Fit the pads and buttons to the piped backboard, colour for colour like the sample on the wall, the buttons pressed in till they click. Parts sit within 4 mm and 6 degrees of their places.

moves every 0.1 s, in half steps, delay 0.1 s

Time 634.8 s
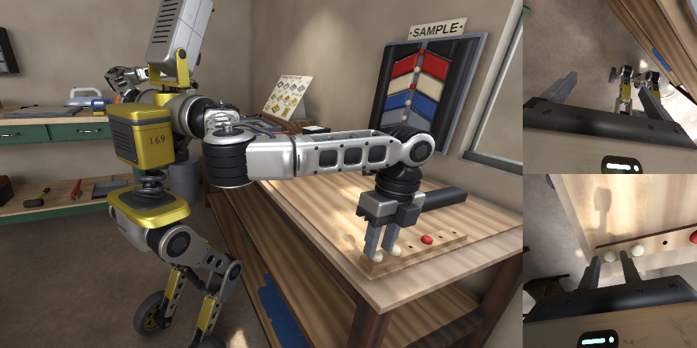C522 R560578348500600500593500538036e489528344 L411550547500600500579500438110e341510541

R500512500e498504500
R500508500
hold
R500502500
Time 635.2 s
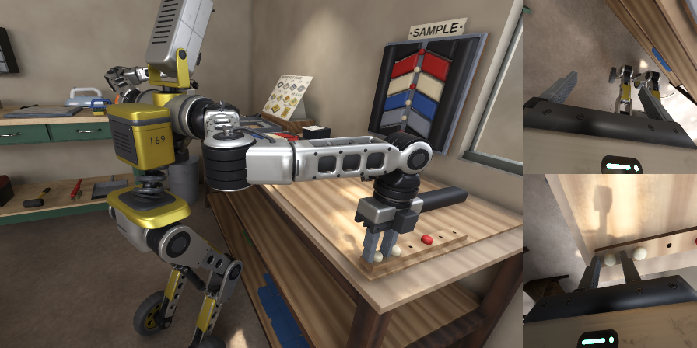C522 R560580348500600500593500538036e488529344 L411550547500600500579500438110e341509541

hold
hold
R500500500500500500464
hold
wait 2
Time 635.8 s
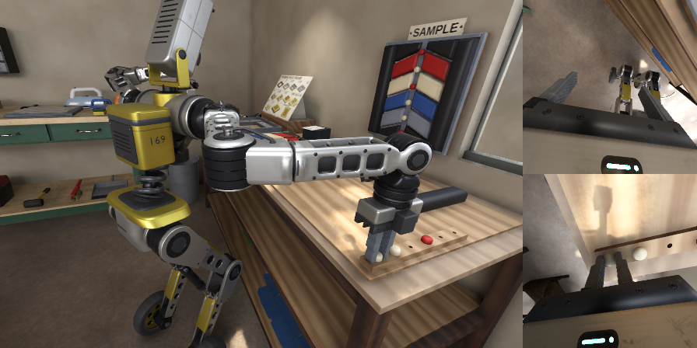C522 R560580348500600500593500538020e488529344 L411550547500600500579500438110e341510541

R500496500
R500476500
R500456506
R502446528
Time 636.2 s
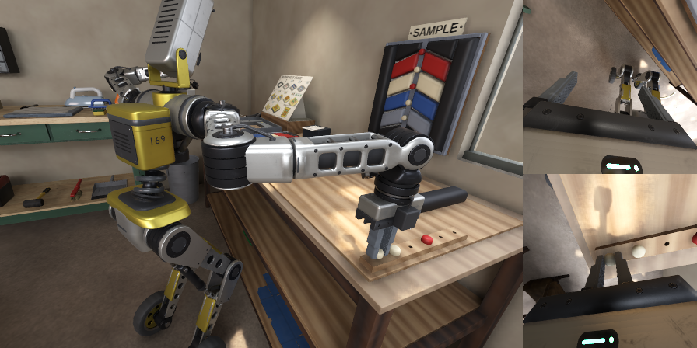C522 R560573349500600500593500538020e489527344 L411550547500600500579500438110e341509541

R503446556e512492503
R501464582e522490505
R500484600e524476507
R499496608e526478508
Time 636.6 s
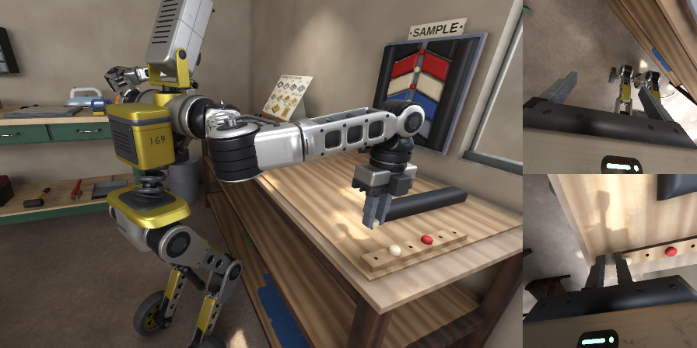C522 R561567365500600499593500538020e492523345 L411550547500600500579500438110e341510541

R497498610
R495500610
R493502610
R491500610
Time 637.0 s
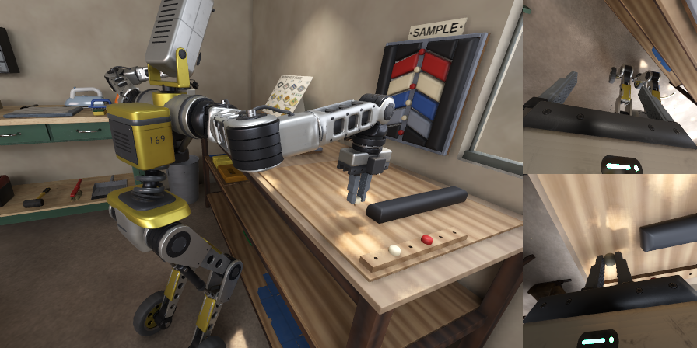C522 R560567389500600499593500538020e501522348 L411550547500600500579500438110e341509541

R489500610
R488500607e564510532
R486500607
R484500607
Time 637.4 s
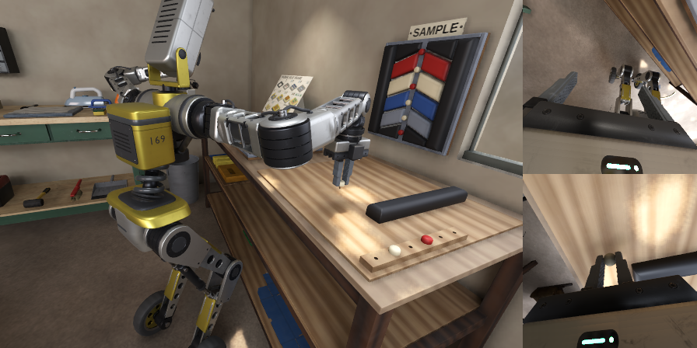C522 R557567412500600500593500538020e515523355 L411549547500600500579500438110e341509541

R482502607
R480502607
R478500607
R474500607
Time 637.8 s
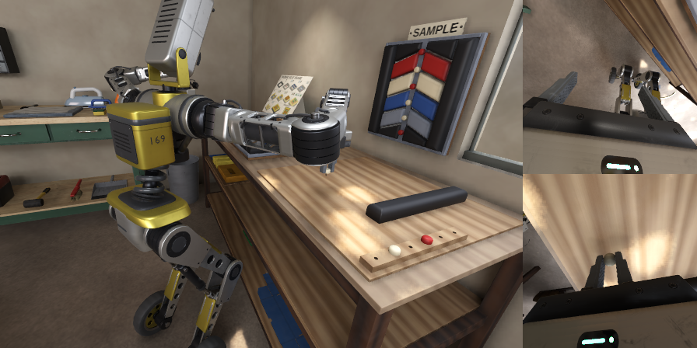C522 R553567436500600500593500538020e531525369 L411550547500600500579500438110e341509541

R472500606
R470500604
R470500604e550512597
R466500604e542504601
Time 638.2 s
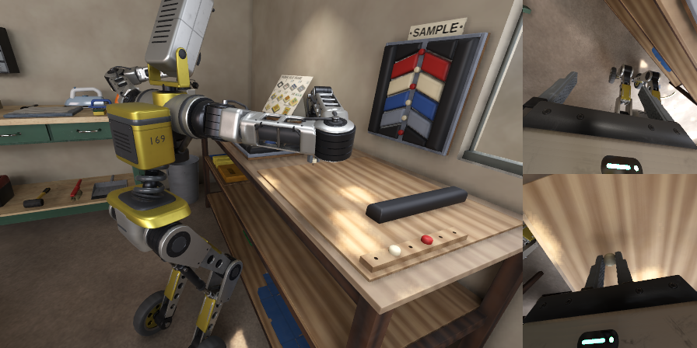C522 R546567459500600500593500538020e543529389 L411549547500600500579500438110e341509541

R464500604e532508602
R462500602e524508606
R460500600
R458500600
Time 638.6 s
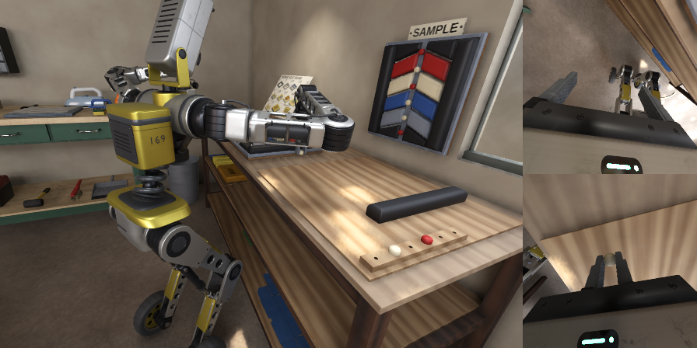C522 R538567481500600499593500538020e549530412 L411550547500600500579500438110e341509541

R456500600e498494606
R454500599e492488602
R452500599e482486601
R448500597e474478597
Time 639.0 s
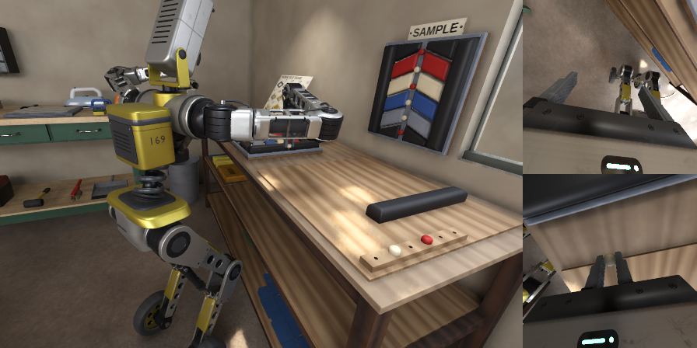C522 R528567503500600499593500538020e547529435 L411550547500600500579500438110e341510541

R448500595e468478592
R446502595e461484590
R444502595e453494589
R442498593e442494593
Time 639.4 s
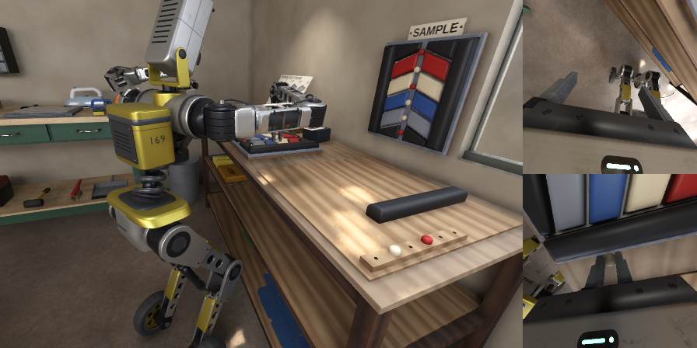C522 R516567524500600499593500538020e538525456 L411550547500600500579500438110e341510541

R442500591
R440500591
R439500588
R443504581
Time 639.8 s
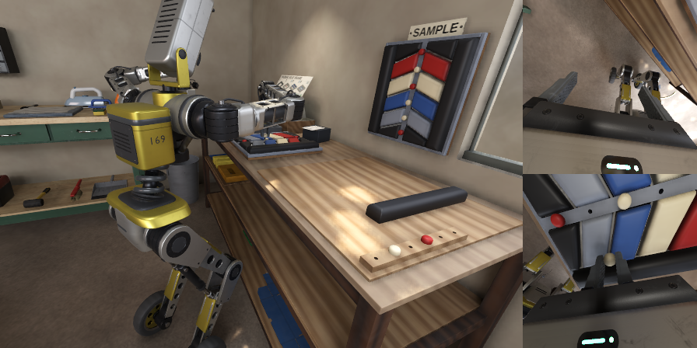C522 R503567543500600499593501538020e522523475 L411550547500600500579500438110e341509541

R452508569
R467514548
R480520527
R493518512
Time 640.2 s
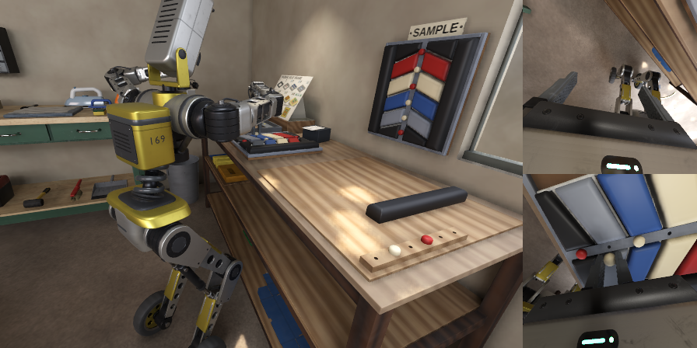C522 R495570554500600500593500538020e508523484 L411550547500600500579500438110e341509541

R500512504
hold
hold
hold
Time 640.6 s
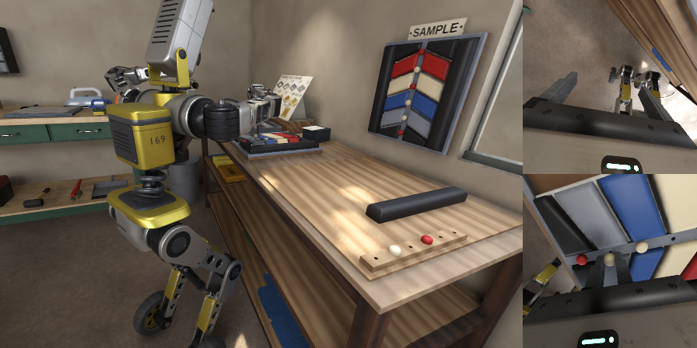C522 R495571555500600500593500538020e508524484 L411550547500600500579500438110e341509541

R500510500
R500520500500498500500
R500524500
R500524500
R500524500
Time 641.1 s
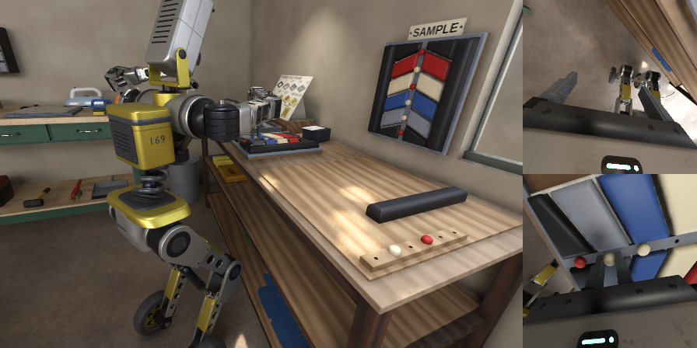C522 R495575555500600500592500539020e508526484 L411550547500600500579500438110e341509541

R500524500
R498518500
hold
R498506500
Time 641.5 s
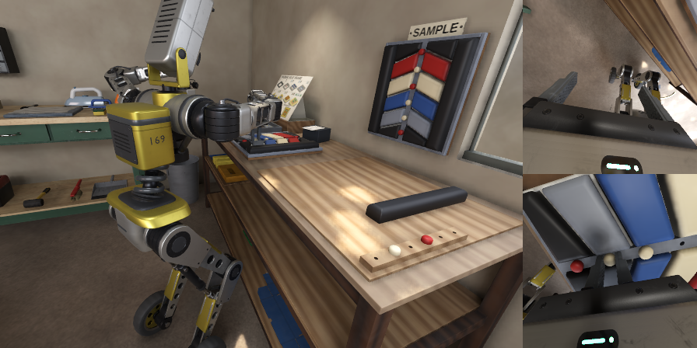C522 R495578554500600500592500539020e509527484 L411549547500600500579500438110e341509541

R498498500
R498494500
hold
hold
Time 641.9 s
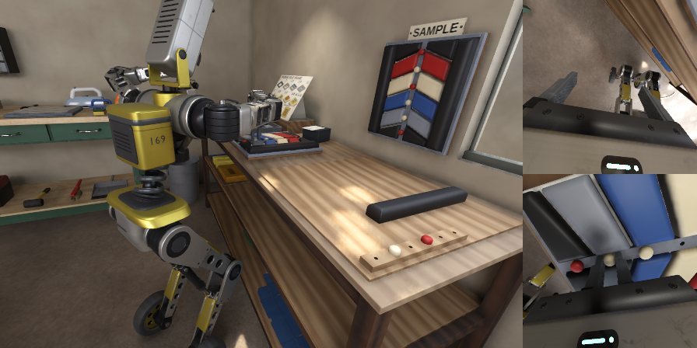C522 R495578554500600500592500539020e509527484 L411550547500600500579500438110e341509541

R498498500500500500516
R498500500
R500498500
R502494500
R502478494
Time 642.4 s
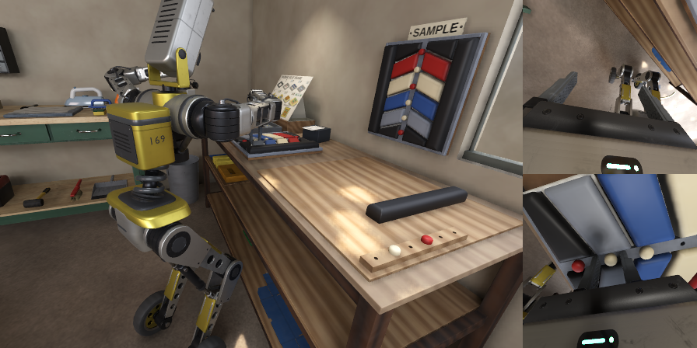C522 R495577555500600500592500539036e508527484 L411550547500600500579500438110e341509541

R505464484
R519466455
R531480424
R538492404
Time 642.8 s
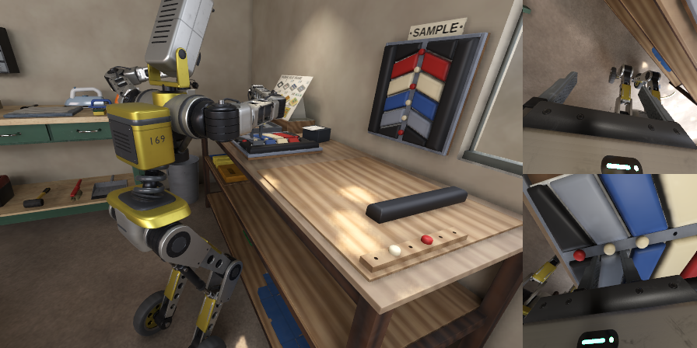C522 R497571548500600500592499539036e520524477 L411550547500600500579500438110e341509541

R540500396
R540502394
R540502394
R540500394
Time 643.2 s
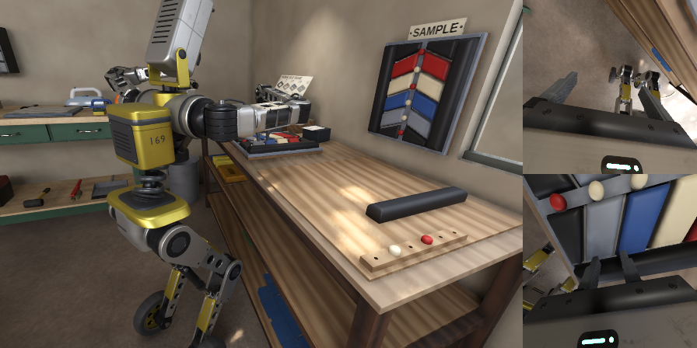C522 R507570523501600501592499539036e537526458 L411550547500600500579500438110e341509541

R540500394
R540502394
R540502394
R540500394
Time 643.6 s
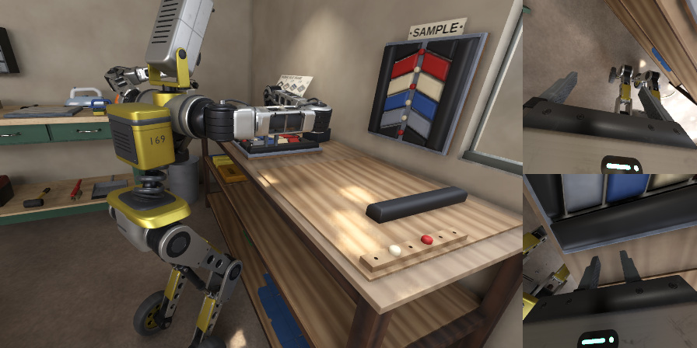C522 R516570500500600501592499539036e547528436 L411550547500600500579500438110e341509541

R540500396
R540502396
R540502394
R540502394
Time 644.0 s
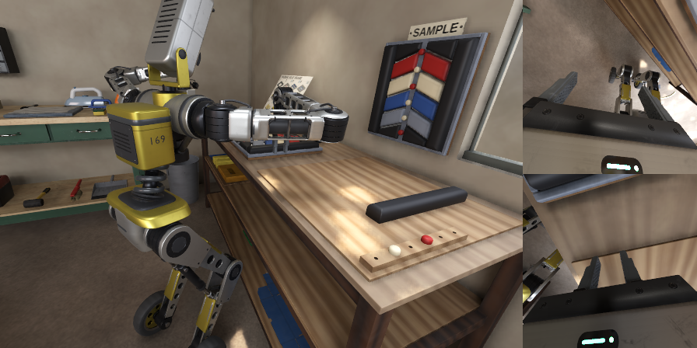C522 R523570481500600501592499539036e549528411 L411550547500600500579500438110e341509541

R540500396
R540500396
R540500396
R540500396
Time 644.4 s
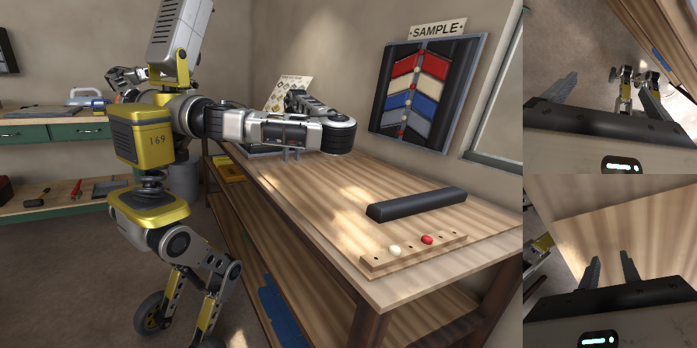C522 R533570455500600500592500539036e541528384 L411550547500600500579500438110e341509541

R538500396
R540500396
R540500396e425498417
R540500398
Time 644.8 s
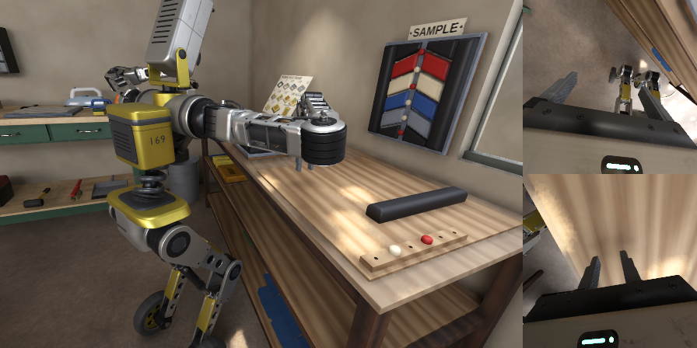C522 R542570432500600500592500539036e525526363 L411550547500600500579500438110e341510541

R540500398
R540500396
R540500396e434504460
R540500396
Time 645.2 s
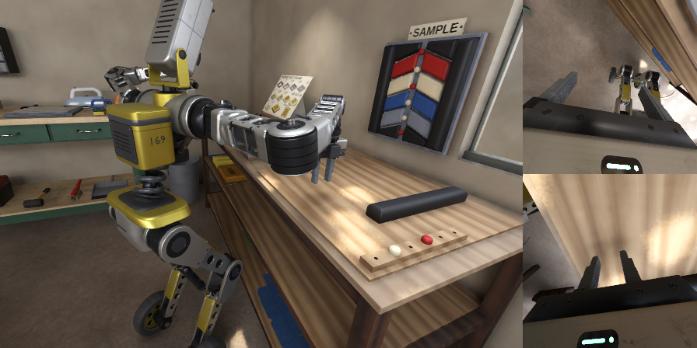C522 R550570410500600500592500539036e509526352 L411550547500600500579500438110e341510541

R540500396
R540500396
R540500398e471504488
R540500398
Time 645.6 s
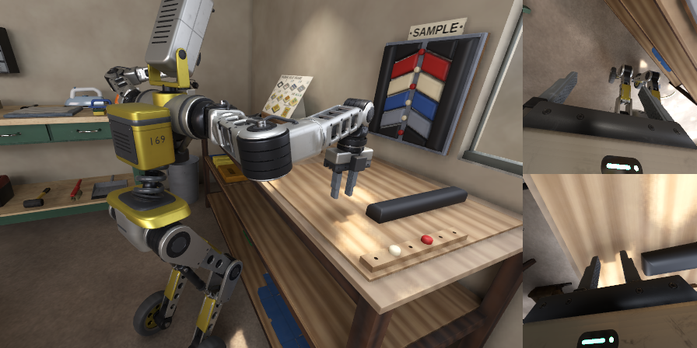C522 R558570390500600500592500539036e500526347 L411550547500600500579500438110e341509541

R540500396
R540500396
R538500400e502500500
R535502410e514502505
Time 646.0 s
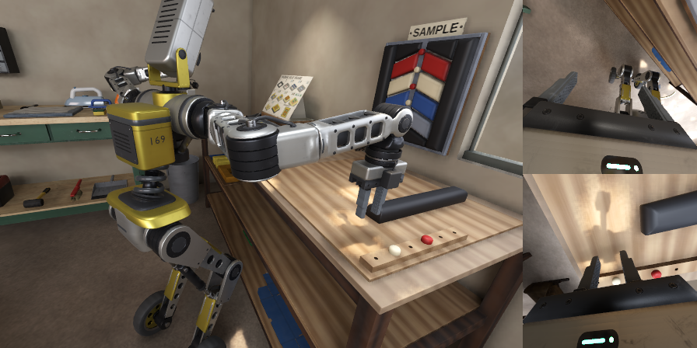C522 R566570368500600500592500539036e498526347 L411550547500600500579500438110e341509541

R531504424e514502505
R521510449e514500505
R514514475e508500502
R507512490
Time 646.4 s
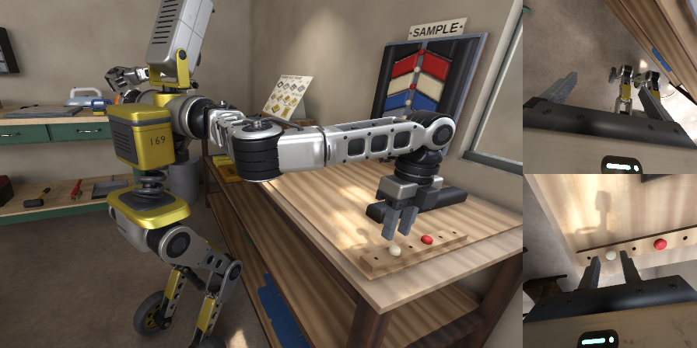C522 R572573353500600500592500539036e501526348 L411550547500600500579500438110e341510541

R502506498
hold
hold
hold
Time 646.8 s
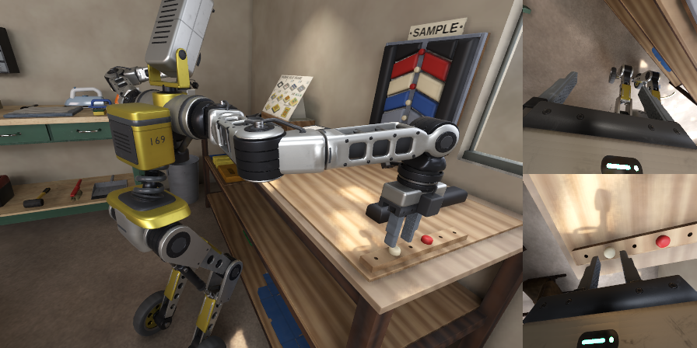C522 R572573353500600500592500539036e501526348 L411550547500600500579500438110e341510541

hold
R500514502
R498526502
R498528502
R500522500
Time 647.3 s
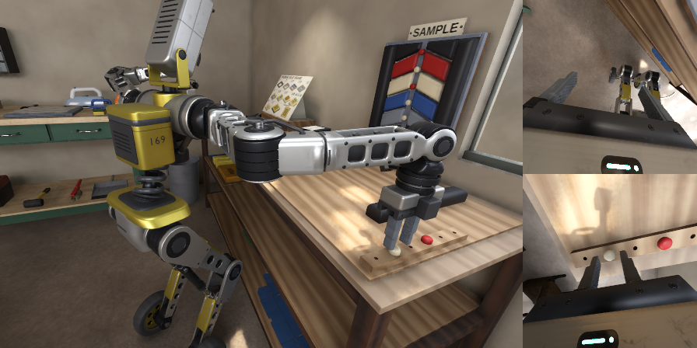C522 R572577353500600500592500539036e500527347 L411550547500600500579500438110e341510541

R500514500
R500508500
hold
hold
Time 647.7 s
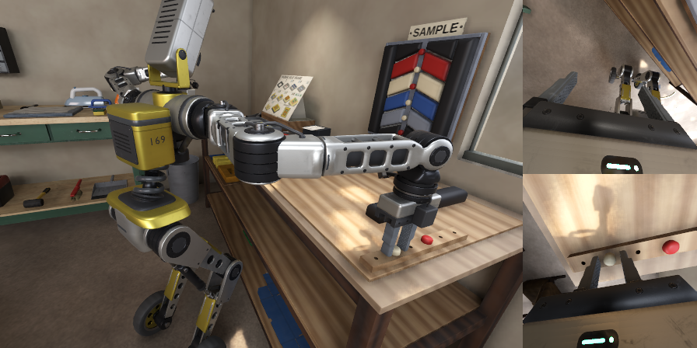C522 R572580353500600500592500539036e500527347 L411550547500600500579500438110e341510541

hold
R500500500500500500464
hold
hold
hold
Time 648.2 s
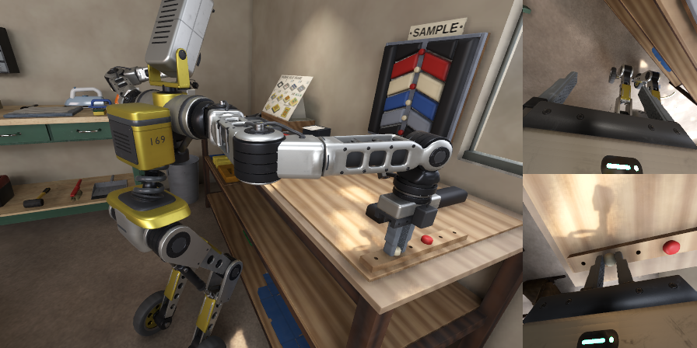C522 R572580353500600500592500539020e500527347 L411550547500600500579500438110e341510541

R500490500
R500472500
R500452500
R500434500
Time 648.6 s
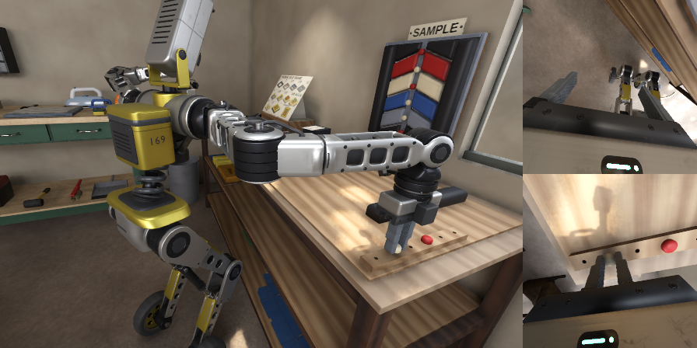C522 R572576353500600500592500539020e500526348 L411550547500600500579500438110e341510541

R500432500
R500442500e504468504
R500462500e502466504
R500484500
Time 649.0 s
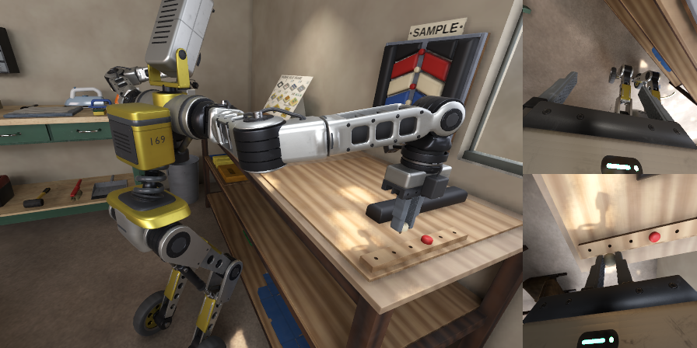C522 R572562353500600500592500539020e501519348 L411549547500600500579500438110e341509541

hold
hold
B500500504
R500500500 B500500515
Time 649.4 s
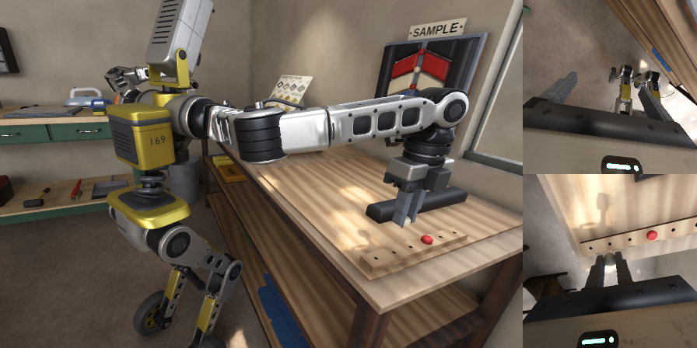C522 R572561354500600500592500539020e501519349 L411550547500600500579500439110e340510541

B500500530
R502500502 L498500500 B500500545
B500500556
R502500502 B500500565
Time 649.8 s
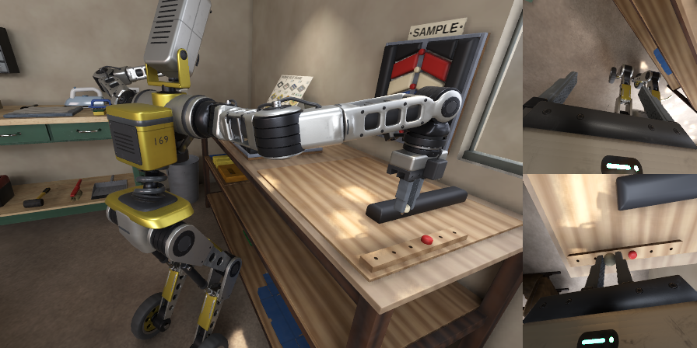C522 R584561377500600500585500552020e513519359 L395550544500600500587500451110e329510530

R500500502 B500500569
B500500570
L498500500 B500500567
B500500560
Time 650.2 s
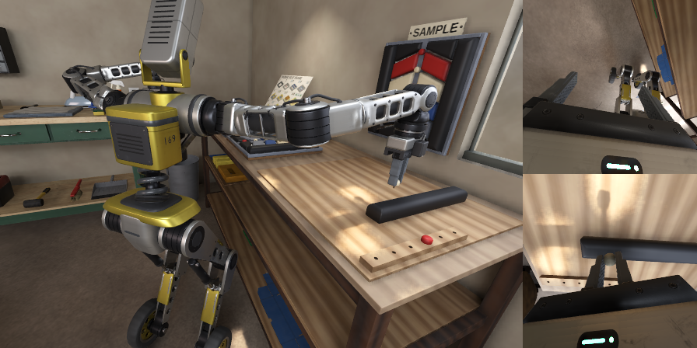C522 R594561412500600500573500569020e528519380 L374550536500600500595500470110e312510508

L500500500 B500500548
R500500498 L502500500 B500500535
B500500520
R500500498502500500500
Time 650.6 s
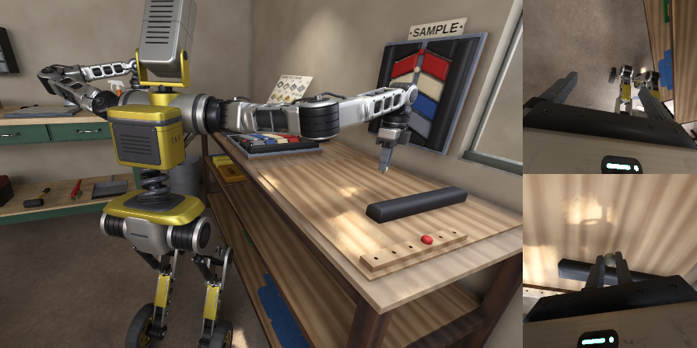C522 R596561427500600500566500575020e534519392 L366550531500600500598500479110e305510495

R500500496 L502500500
hold
hold
hold
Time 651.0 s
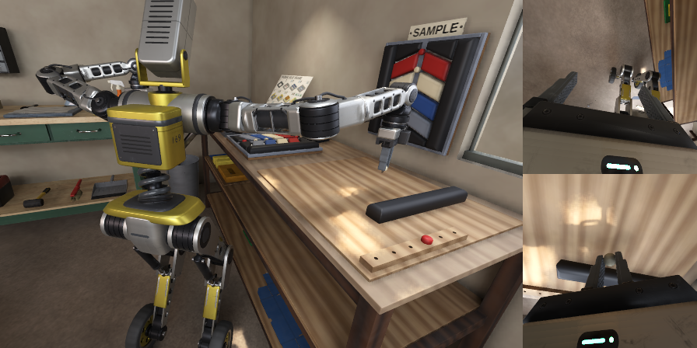C522 R596561426500600501566500575020e534519392 L367550531500600500598500479110e306510496

R491500519500502500500
R481502543500504500500
R474502567500506500500
R469504582500508500500
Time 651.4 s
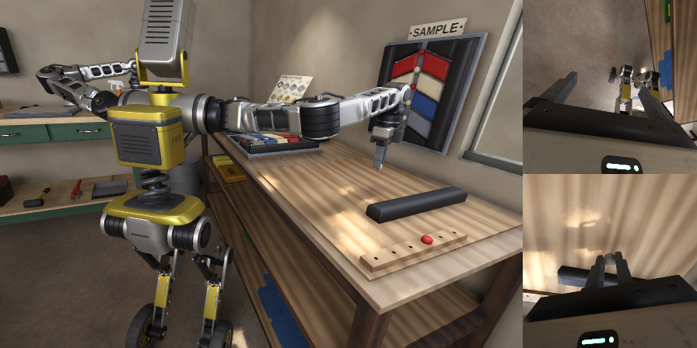C522 R592562435500600501568499573020e535519393 L367550531500600500598500479110e306510496

R464504594500508500500
R460504598500508500500e526506532
R460504600500508500500e530510538
R460504600502510502500e533510546
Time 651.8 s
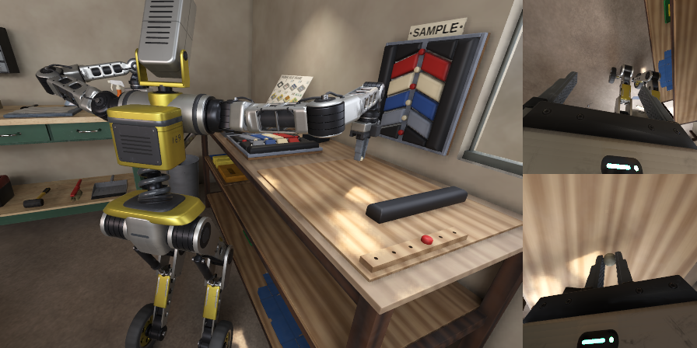C522 R584563456501600500573499569020e540520400 L367550531500600500598500479110e306510496

R460504600502510502500e533508550
R460506598500508500500e535512558
R460504598500508500500e534516564
R460504600500510500500
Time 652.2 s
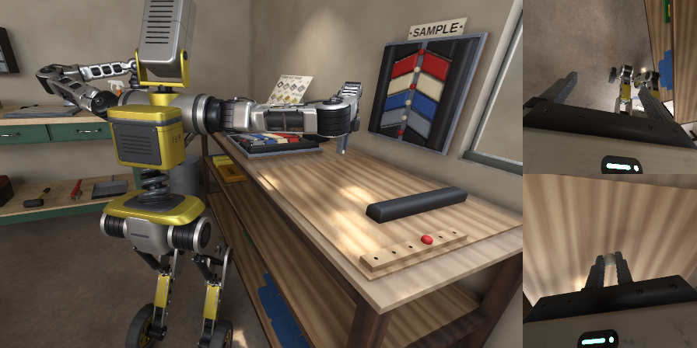C522 R576563477500600500577500563020e548522412 L367550531500600500598500479110e306510496

R460504600500510500500
R460506600500510500500
R460504598502508500500
R462504598502508500500
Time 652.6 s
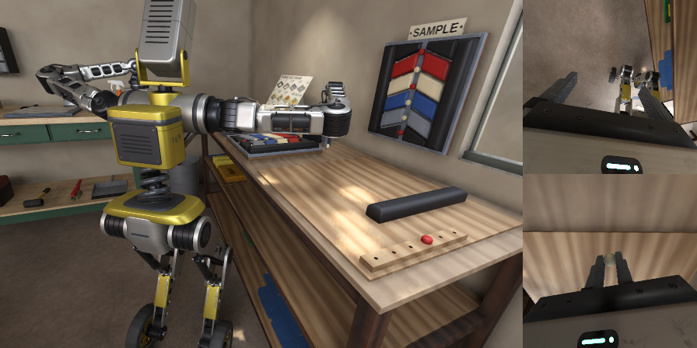C522 R566565502500600500582500557020e554527430 L367550531500600500598500479110e306510496

R462504600500510500500
R460504600500510500500
R460504600500508498500
R460504598500508498500
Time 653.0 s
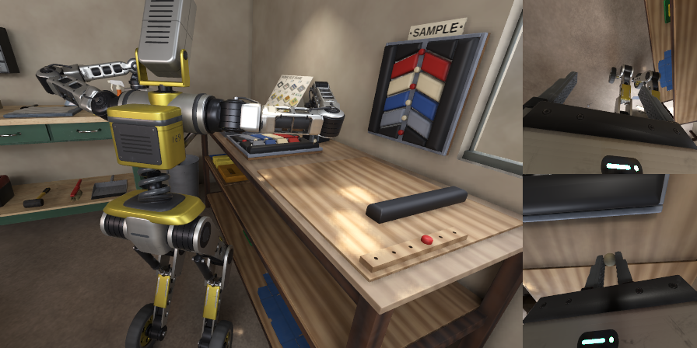C522 R558565521500600500586500552020e554532452 L367550531500600500598500479110e306510496

R460504598500508500500
R460504600502510500500
R460504600502510500500
R460506598502508500500
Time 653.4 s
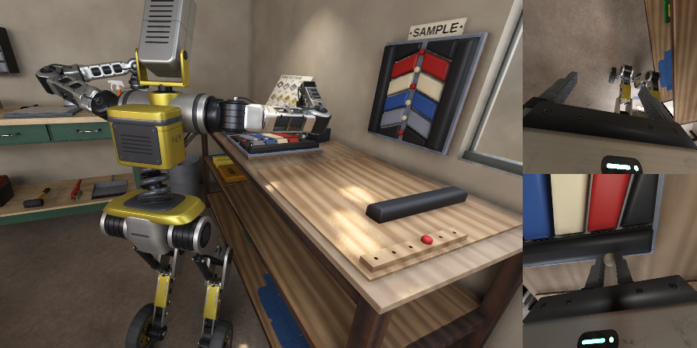C522 R549566542499600499589501545020e547533474 L367550531500600500598500479110e306510496

R462504600502508498500
R462504598500508498500
R465506590500508500500
R471510578502508500500
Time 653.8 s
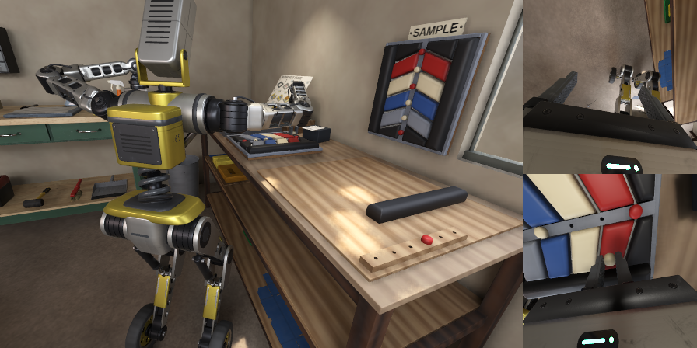C522 R541567563499600499592501540020e534530494 L367550531500600500598500479110e306509496

R481514553
R490520529502502498500
R499518514
R500510504
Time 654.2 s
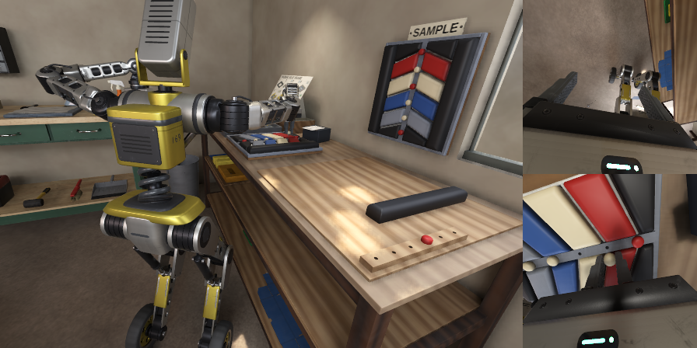C522 R538571571500600500593500537020e526529501 L367550531500600500598500479110e306509496

R500504500
hold
hold
hold
R494504504
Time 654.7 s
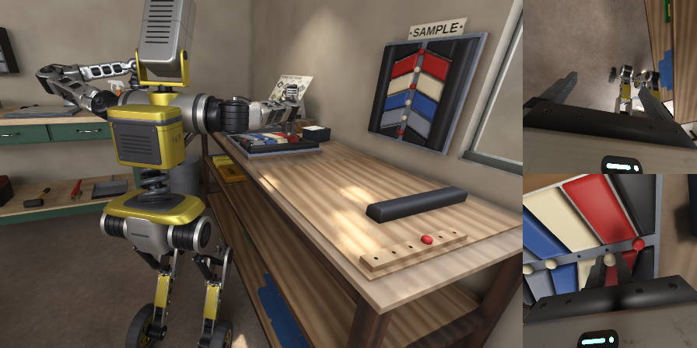C522 R538571571500600500593500537020e526529501 L367550531500600500598500479110e306510496

R488510507500498500500
R490512505
R498512502
R500516500
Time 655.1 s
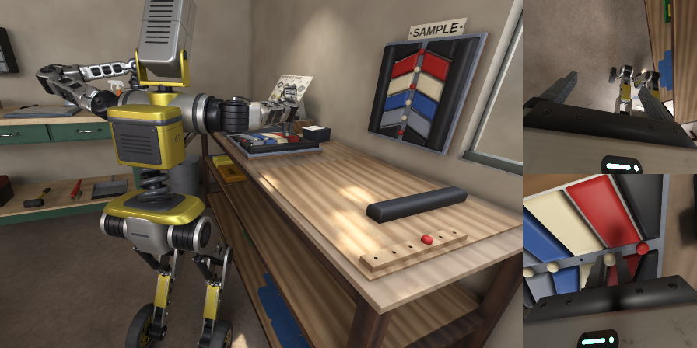C522 R536574572500600500592500538020e525530502 L367550531500600500598500479110e306510496

R500522500
R500524500
R500524500
R500518500
